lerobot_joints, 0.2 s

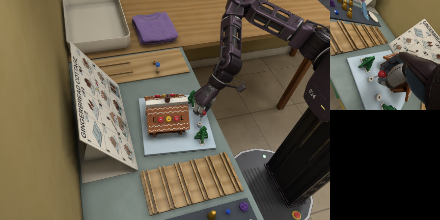R joints 107 51 -118 123 57 -51 64, 478 -117 953, -1 -1 -100, 92 38 -1, 15, tips 13 24 104, 20 53 106, 5 52 105, -8 36 47, -18 35 43. Torso joints 653. Base. Camera 818 435 1750, -20 -58 -79, -96 26 5
{"j1.pos": 107.0, "j2.pos": 50.6, "j3.pos": -118.4, "j4.pos": 122.7, "j5.pos": 56.9, "j6.pos": -50.5, "j7.pos": 63.7, "grip.pos": 19, "thumb_x.pos": 12.6, "thumb_y.pos": 24.5, "thumb_z.pos": 104.1, "index_x.pos": 20.1, "index_y.pos": 52.6, "index_z.pos": 105.5, "middle_x.pos": 5.3, "middle_y.pos": 52.0, "middle_z.pos": 104.7, "ring_x.pos": -8.3, "ring_y.pos": 36.0, "ring_z.pos": 47.0, "little_x.pos": -18.4, "little_y.pos": 34.8, "little_z.pos": 42.8, "t1.pos": 653.1, "forward.pos": 0.0, "left.pos": 0.0, "turn_left.pos": 0.0}

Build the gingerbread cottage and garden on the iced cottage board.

{"j1.pos": 105.8, "j2.pos": 50.2, "j3.pos": -119.8, "j4.pos": 122.5, "j5.pos": 53.9, "j6.pos": -49.2, "j7.pos": 65.6, "grip.pos": 1, "thumb_x.pos": 13.5, "thumb_y.pos": 32.9, "thumb_z.pos": 102.0, "index_x.pos": 19.2, "index_y.pos": 47.9, "index_z.pos": 104.3, "middle_x.pos": 5.1, "middle_y.pos": 49.7, "middle_z.pos": 103.8, "ring_x.pos": -8.6, "ring_y.pos": 36.3, "ring_z.pos": 47.5, "little_x.pos": -18.2, "little_y.pos": 34.9, "little_z.pos": 42.8, "t1.pos": 652.2, "forward.pos": 0.1, "left.pos": -0.1, "turn_left.pos": 0.0}
